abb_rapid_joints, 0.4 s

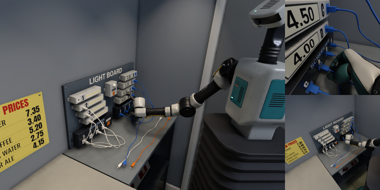R joints 23 23 53 -29 -66 135, 496 -591 43, 51 -30 -81, -50 -87 0, 11, tips 15 28 125, 15 65 126, 6 44 74, -10 40 66, -22 39 59. Torso joints 457. Base. Camera 516 673 701, -8 -92 -38, -100 6 6
MoveAbsJ [23.4,23.3,52.7,-29.4,-65.9,134.8], vmax, fine, tool0;
g_MoveTo 11.0;
Set_thumb [14.8,28.3,124.8];
Set_index [15.0,65.0,125.7];
Set_middle [6.1,43.7,74.2];
Set_ring [-9.9,39.8,66.2];
Set_little [-21.8,39.2,59.0];
Set_torso [457.4];
Set_base [0.0,0.0,0.0];

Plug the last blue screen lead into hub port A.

MoveAbsJ [23.6,23.2,52.4,-29.6,-65.8,134.8], vmax, fine, tool0;
g_MoveTo 2.4;
Set_thumb [14.8,34.5,124.7];
Set_index [15.1,58.2,125.8];
Set_middle [6.0,43.8,74.5];
Set_ring [-10.0,39.9,65.4];
Set_little [-20.8,39.3,60.0];
Set_base [0.2,-0.1,0.0];
